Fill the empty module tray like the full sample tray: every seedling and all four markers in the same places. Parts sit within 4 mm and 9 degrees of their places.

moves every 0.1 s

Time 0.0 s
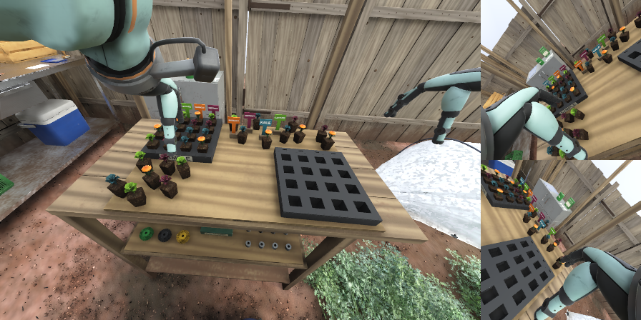C543 R587535324500600500482500598081t513490603i518589604m503590605e622508236 L474537313500600500518500402081t513510603i518411604m503410605e406501267 E489530

R499498498 L499499499
hold
L498499499499501499500
L495501499498503497500e491512503
L492504500497505495500e486520505
L488505501496506494500e482526505
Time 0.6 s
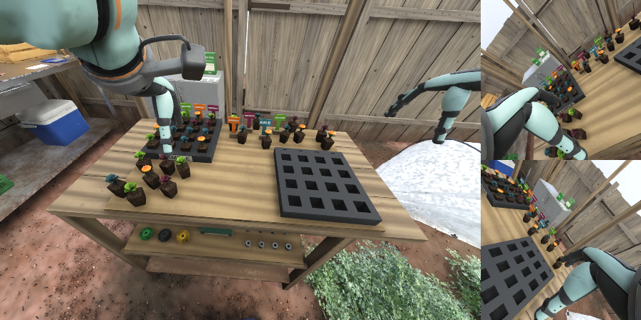C543 R587535324500600500482500598081t513490603i518589604m503590605e622508236 L472538314504600497514496401081t513510603i518411604m503410605e403505268 E489530

L483506501496507493500e478530502
L478507501496507492500e475536500
L472508502497507491500e472541496
L464509502498507491500e470545489
L457510501500506492500e471545484
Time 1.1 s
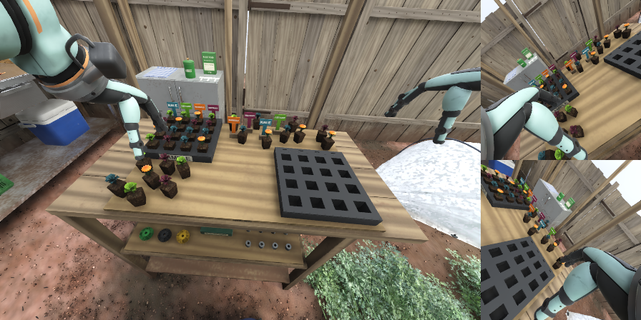C543 R588534323500600500482500598081t513490603i518589604m503590605e622508235 L459542315518598489499489401081t513510603i518411604m503410605e388525266 E489530

R499498499 L451511499501504494500e471544477
L447512496502502496500e472538469
L444514493503501498500e475535465
L444512490504500501500e478528461
L445512486504500505500e482522460
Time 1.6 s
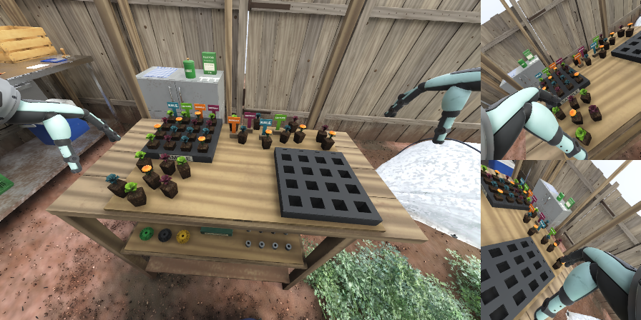C543 R588535324500600500482500598081t513490603i518589604m503590605e623508236 L431550313525597493494494400081t513510603i518411604m503410605e373545248 E489530

L449510483504500507500e486516461
L454507481503500508500e489510463
L461505481502500510500
L468503483502501510500
L474501485501501509500
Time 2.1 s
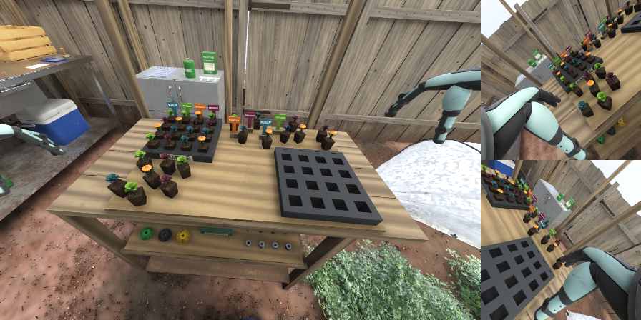C543 R588535324500600500482500598081t513490603i518589604m503590605e623508236 L406554304510600500493500400081t513510603i518411604m503410605e368550228 E489530

L480500487500501508500e498495482
L487499490500501506500e499494487
L492498494500501504500e499496491
hold
L499499498
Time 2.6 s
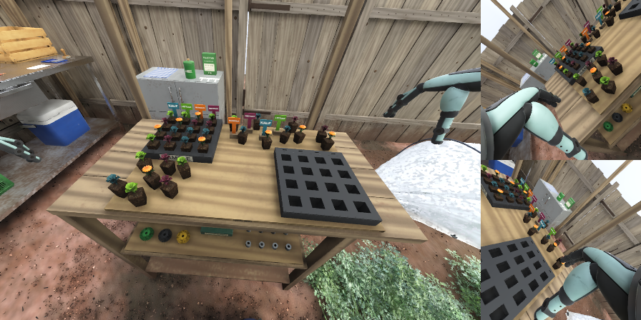C542 R587535324500600500482500598081t513490603i518589604m503590605e623508236 L399555301501600500491500400081t513510603i518411604m503410605e367549222 E489530

hold
hold
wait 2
L501498499
L501497498
hold
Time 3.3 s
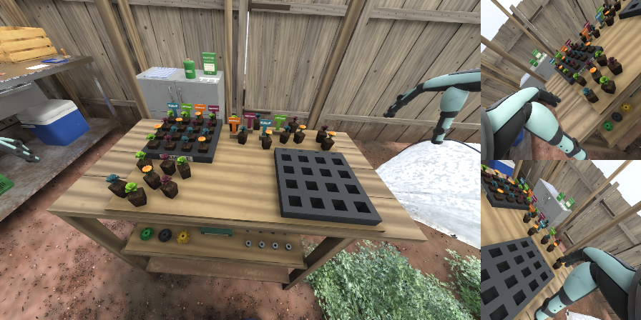C542 R587535324500600500482500598081t513490603i518589604m503590605e623508236 L399554300500600500492500400081t513510603i518411604m503410605e367548221 E489530

hold
hold
R501495498e498494498 L500494498e501482490
R501487497501500500500e496482495 L500486497501500501500e503452476
R501478495e497473495 L501478496e508435472
R501476496e499471498 L501476496e511431476
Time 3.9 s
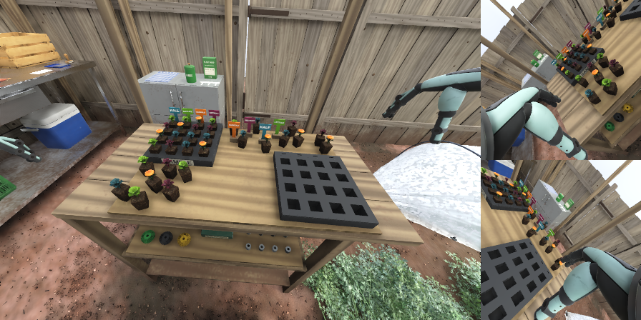C541 R587534326500600501482499598081t513490603i518589604m503590605e621506236 L399554302499600500492500400081t513510603i518411604m503410605e368535215 E489530

R501480499e501474502 L500480498e511442484
R500487502e501480504 L499487501500500499500e504470495
R499496504499500500500e500490504 Le499494502
L499501502
Le500502502
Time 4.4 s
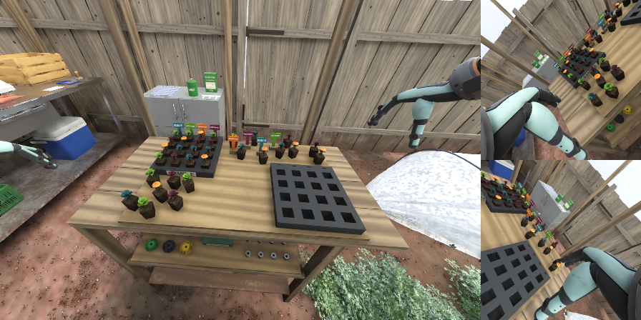C539 R586539332500600499482501598081t513490603i518589604m503590605e620507243 L397558308500600500492500400081t513510603i518411604m503410605e369529217 E489530

L501497499500500500500e500500501
hold
hold
L500498498 B506496494
B516488484
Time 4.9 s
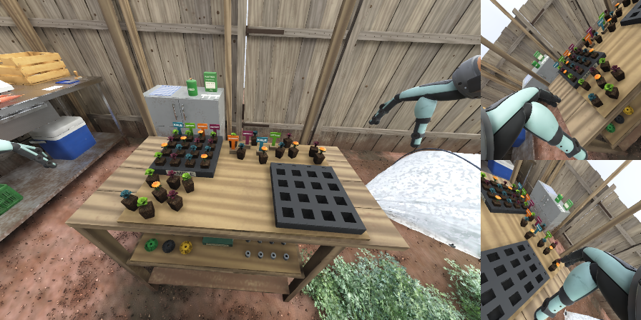C539 R586537332500600500482500598081t513490603i518589604m503590605e620507244 L398557308500600500492500400081t513510603i518411604m503410605e370529218 E489530

B527479473
B536471464
B542466457
B544464455
B543466456
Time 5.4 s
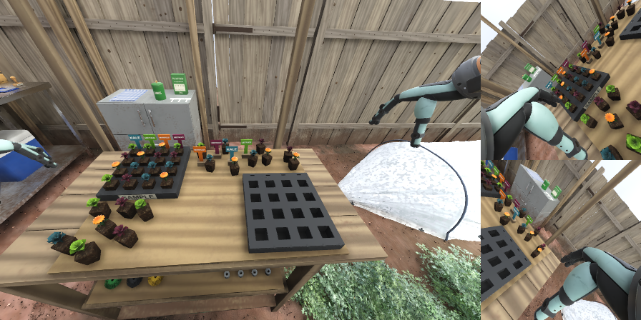C539 R586538332500600499482501598081t513490603i518589604m503590605e620507242 L398557307500600500492500400081t513510603i518411604m503410605e370529216 E489530

B539470461
B531476468
B520483479
B509492490
hold
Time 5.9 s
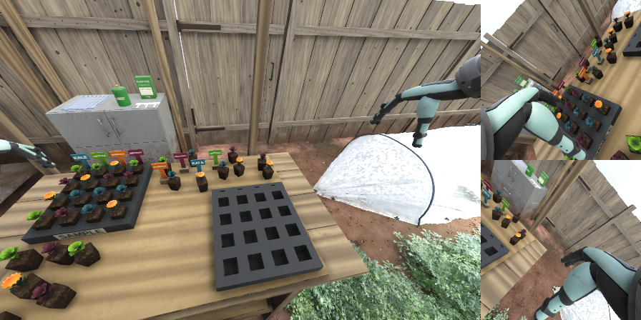C539 R586538331500600499482500598081t513490603i518589604m503590605e619506239 L398557307500600499492499400081t513510603i518411604m503410605e369527214 E489530

hold
hold
hold
hold
hold
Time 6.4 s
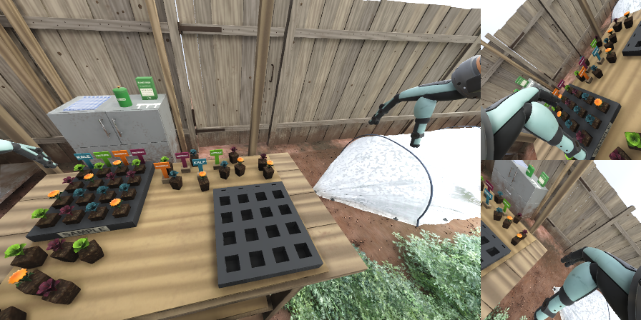C539 R586538332500600500482500598081t513490603i518589604m503590605e620507243 L398557308500600500492500400081t513510603i518411604m503410605e370529217 E489530

hold
hold
hold
E501501
E516512
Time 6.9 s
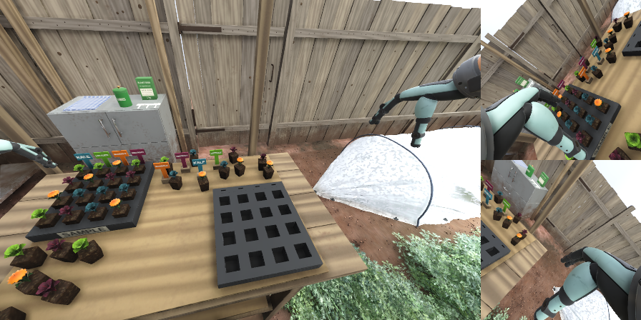C539 R586538332500600500482500598081t513490603i518589604m503590605e620506243 L398557308500600500492500400081t513510603i518411604m503410605e370529217 E489530

E543532
E569550
E578557
E563546
hold
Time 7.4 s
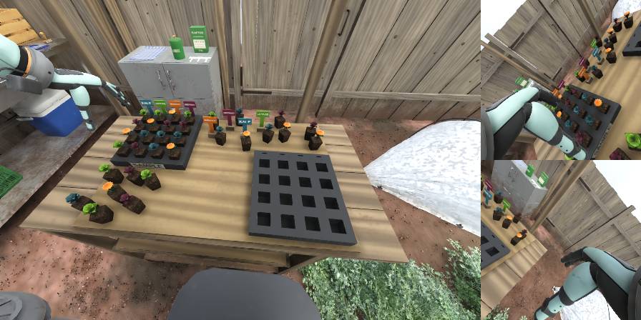C552 R613534304500600500512500599081t513490603i518589604m503590605e618503209 L426553338500600500462500407081t513510603i518411604m503410605e372525260 E507543

hold
hold
hold
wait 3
R500499499
R503500502500501501500
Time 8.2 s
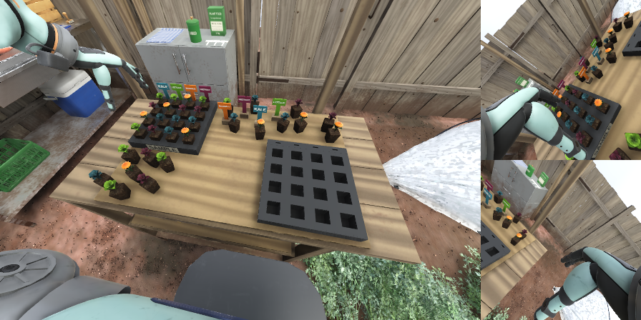C554 R616534299500600500518500598081t513490603i518589604m503590605e617502203 L432553343500600500457500410081t513510603i518411604m503410605e374524268 E510546

R507503506501501502500e511511508
R511507511502502503500e518521513
R514511517502503504500e522527521
R514515525501504505500e524532529
R512520533501505506500
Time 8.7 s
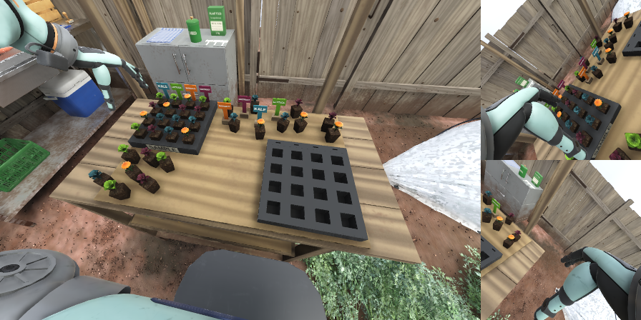C554 R622539307493600502522500597081t513490603i518589604m503590605e626514212 L432553343500600500457500410081t513510603i518411604m503410605e374524268 E510546

R507525540501505505500e520541547
R499528547500505504500e514542555
R487529554499505503500
R476530558498505501500
R466528558498505499500
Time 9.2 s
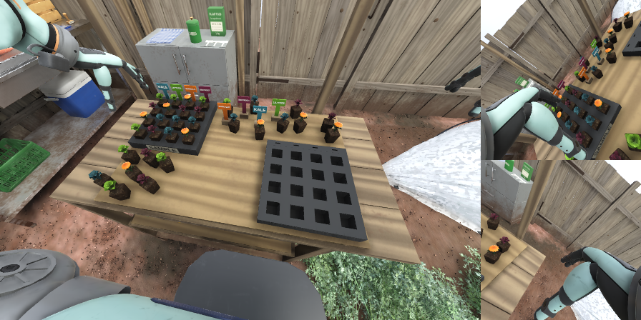C554 R619555335485599500531504595081t513490603i518589604m503590605e631536243 L432553343500600500457500410081t513510603i518411604m503410605e373524268 E510546

R456523556498504497500e476528568
R449518551499503495500e468524565
R446513544500503494500e464517557
R447507536501502494500e463510548
R452504528502501493500e465507539
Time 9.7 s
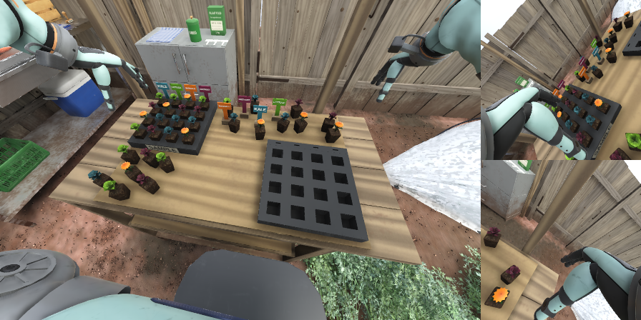C555 R593565361493600498537505593081t513490603i518589604m503590605e615545275 L432553342500600500457500410081t513510603i518411604m503410605e374524267 E510546

R461501520502501494500e469504529
R472499512502501496500e477503519
R484499506
R495500501501500499500
hold
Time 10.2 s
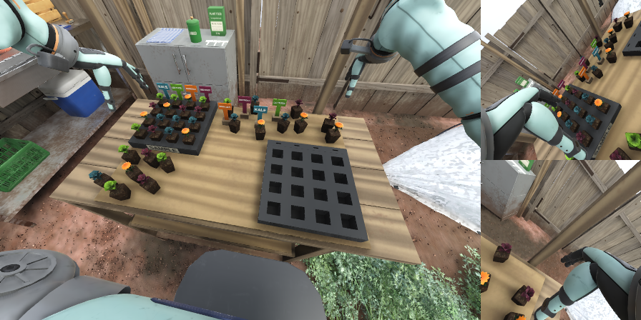C554 R580566368500600500538500592081t513490603i518589604m503590605e605547284 L432553343500600500457500410081t513510603i518411604m503410605e374524267 E510546

hold
hold
R500498498
R501497497
hold
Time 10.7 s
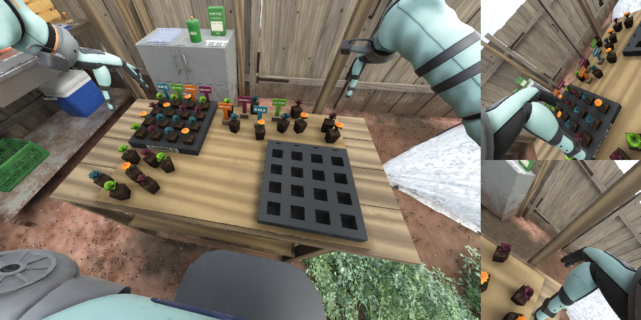C554 R580566368500600500538500592081t513490603i518589604m503590605e606547284 L432553343500600500457500410081t513510603i518411604m503410605e374524267 E510546

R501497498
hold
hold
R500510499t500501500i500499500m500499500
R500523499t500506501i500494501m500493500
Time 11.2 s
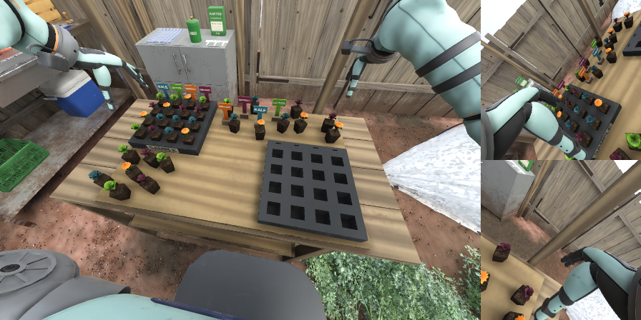C554 R580567368500600500538500592081t513490603i518589604m503589605e606548284 L432553343500600500457500410081t513510603i518411604m503410605e374524267 E510546

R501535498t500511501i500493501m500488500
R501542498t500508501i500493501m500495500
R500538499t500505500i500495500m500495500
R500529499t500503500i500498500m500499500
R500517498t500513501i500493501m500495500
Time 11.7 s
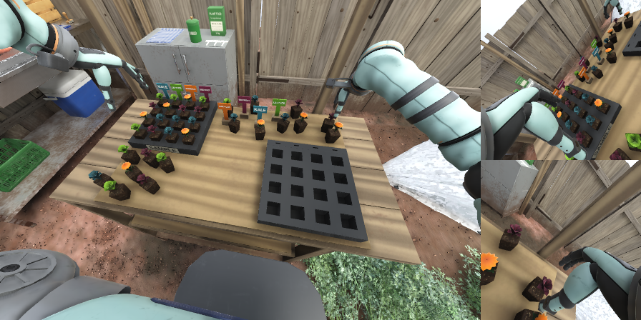C554 R580585368500600500538500592067t513500605i518579606m503580605e607558282 L432553343500600500457500410081t513510603i518411604m503410605e374524267 E510546

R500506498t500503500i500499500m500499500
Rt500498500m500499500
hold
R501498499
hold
